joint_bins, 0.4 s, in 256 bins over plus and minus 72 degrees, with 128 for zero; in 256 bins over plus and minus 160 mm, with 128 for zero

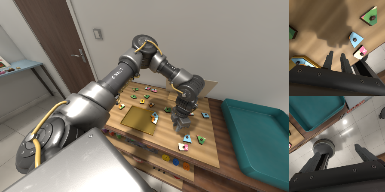R joints -17 138 27 111 -72 43 137, 421 -426 321, 0 0 -100, 0 -100 0, 110. L joints 109 15 -117 110 -63 10 -35, 476 121 71, 0 1 -100, -62 -78 0, 24. Torso joints 661. Base. Head 41 39. Camera 115 55 567, 59 50 -64, 65 -76 0

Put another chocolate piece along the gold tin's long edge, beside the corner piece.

128 128 128 128 128 128 128 255 126 113 129 115 129 132 114 56 128 128 128 128 128 128
